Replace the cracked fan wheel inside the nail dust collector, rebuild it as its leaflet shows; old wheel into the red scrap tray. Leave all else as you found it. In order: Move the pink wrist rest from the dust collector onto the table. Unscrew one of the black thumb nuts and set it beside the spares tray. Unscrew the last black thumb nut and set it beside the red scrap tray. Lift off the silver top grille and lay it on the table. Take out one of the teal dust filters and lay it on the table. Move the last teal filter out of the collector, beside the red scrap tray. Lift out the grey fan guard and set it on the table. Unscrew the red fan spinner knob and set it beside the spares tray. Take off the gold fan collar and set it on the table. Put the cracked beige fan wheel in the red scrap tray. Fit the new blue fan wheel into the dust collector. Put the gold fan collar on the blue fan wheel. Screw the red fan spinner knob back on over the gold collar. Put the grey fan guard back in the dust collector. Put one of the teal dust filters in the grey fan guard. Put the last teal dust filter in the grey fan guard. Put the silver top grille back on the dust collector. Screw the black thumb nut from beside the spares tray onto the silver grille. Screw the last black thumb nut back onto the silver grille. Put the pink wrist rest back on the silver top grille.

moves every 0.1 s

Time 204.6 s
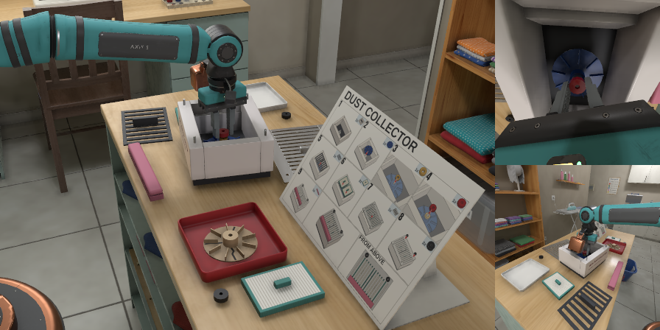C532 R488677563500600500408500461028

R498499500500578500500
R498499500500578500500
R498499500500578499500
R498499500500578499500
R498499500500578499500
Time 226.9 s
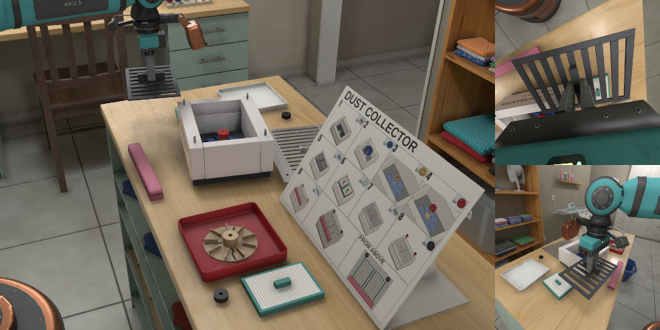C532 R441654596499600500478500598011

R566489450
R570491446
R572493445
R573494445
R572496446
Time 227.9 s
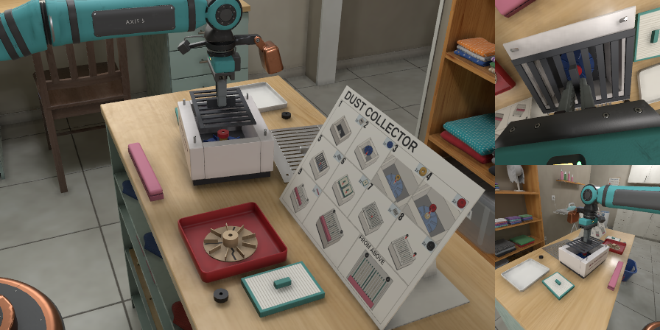C532 R488656563499600500478500598011

R503520496
hold
hold
R499501500
hold
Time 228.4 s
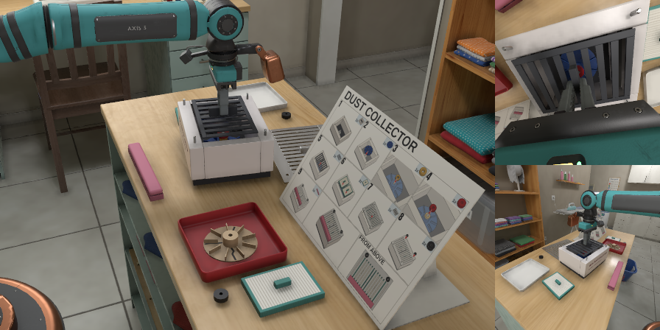C532 R488661562500600500478500598011

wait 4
R498498501
hold
hold
hold
R498498500
hold
hold
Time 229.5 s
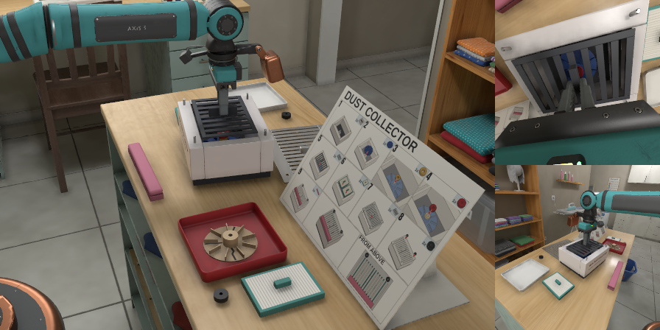C532 R488661563500600500478500598011

R498501500
R498504501
R499506501500499499500
R499506501
R499504500
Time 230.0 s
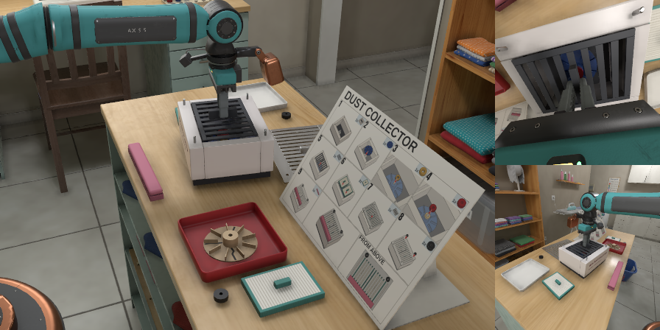C532 R488663563500600500477500597011

R498503500
hold
hold
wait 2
R499503500
R499508500
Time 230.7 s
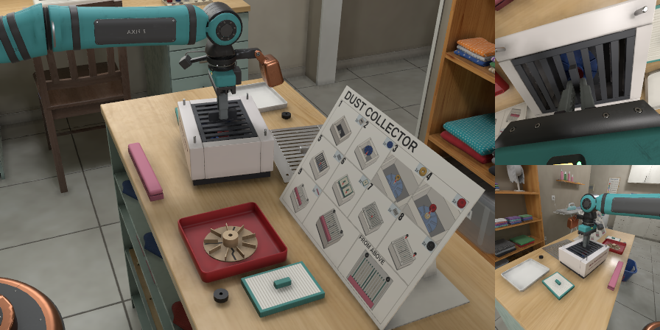C532 R488664563500600500477500597011

R499514500
R499517500
R498515500
R499511500
R498506500
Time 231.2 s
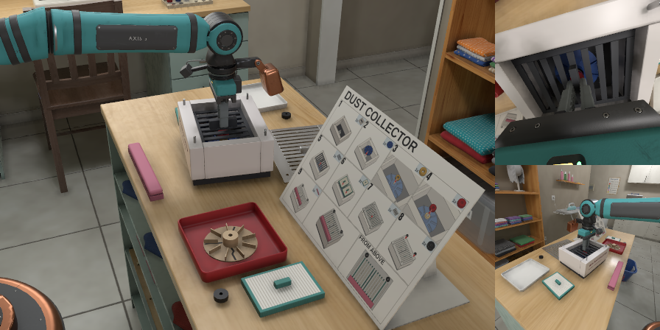C532 R488670563500600500477500597011

hold
R498500500
R499499500
hold
hold
R499499500500500500521
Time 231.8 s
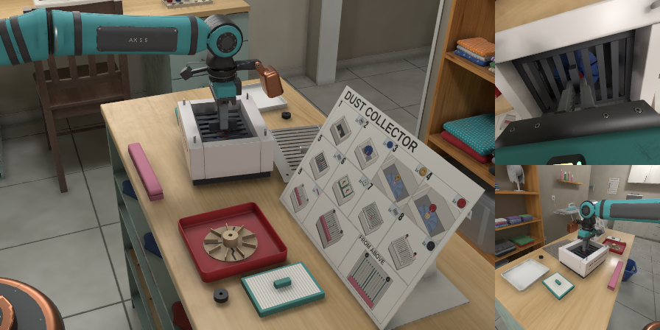C532 R488671563500600500477500597011

hold
hold
hold
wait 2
R498491500
R498481500
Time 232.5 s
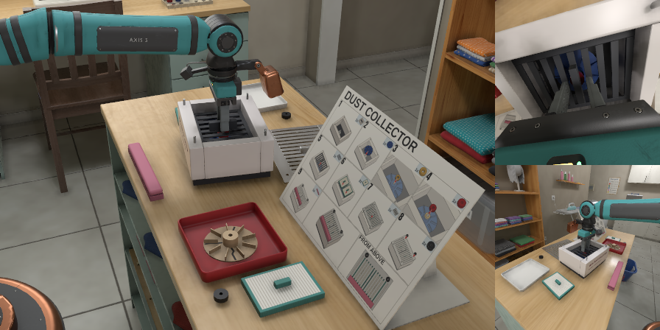C532 R488670563500600500477500597032

R498465501
R497454504
R492454519
R485462538
R477478560
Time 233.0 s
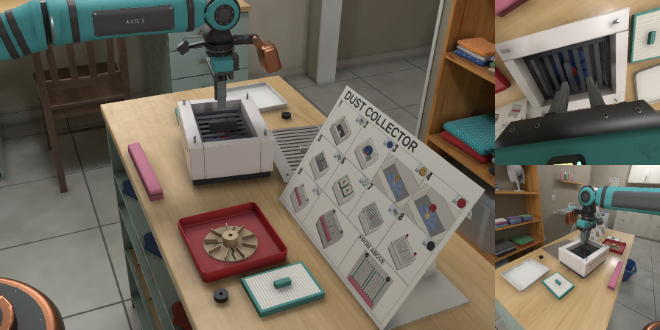C532 R486656569500600500477500597032

R472491575
R470501581
R470507580
R473514569
R476522559501501500500
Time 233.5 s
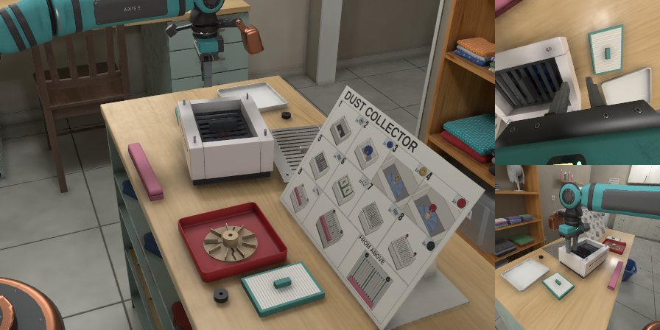C532 R475657598500600499477501597032

R480536551
R482548547
R484553542
R485549536
R488537526
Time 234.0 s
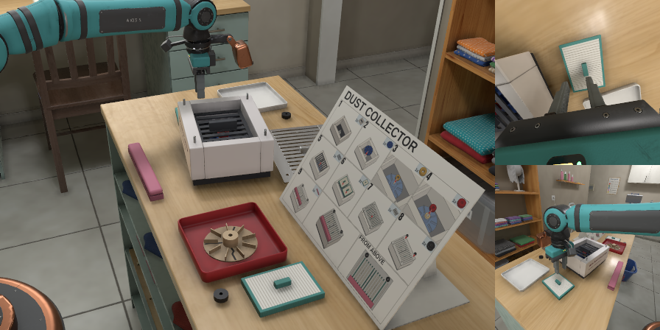C532 R469675615500600500478500598032

R491525518
R495514510
hold
hold
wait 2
R500505499
